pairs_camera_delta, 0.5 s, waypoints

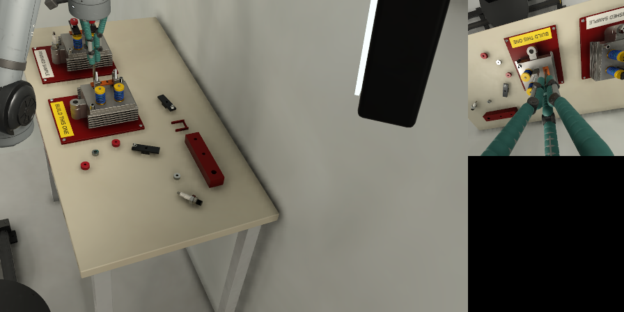R -377 -263 1305, -15 70 70, -81 -49 32, 6. Base. Camera 1808, 15 -70 -70

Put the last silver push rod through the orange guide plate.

position x=-2 y=+9 z=+9 rotation rx=+0.1 ry=+0.0 rz=+0.0 grip=-6 | base forward=+0 left=+0 turn_left=+0.0
